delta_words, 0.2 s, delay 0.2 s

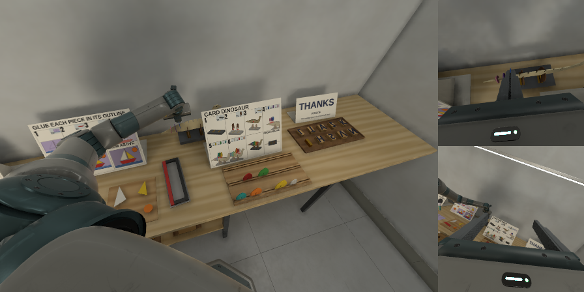R 477 129 60, -53 7 84, 82 -21 54, 128. L -221 617 711, -16 83 53, 96 -1 30, 2. Base. Head 27 49. Camera 776, 0 76 65, 100 0 0

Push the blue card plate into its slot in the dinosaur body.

R right 0 L right 1 down 19 close 2 B500500500
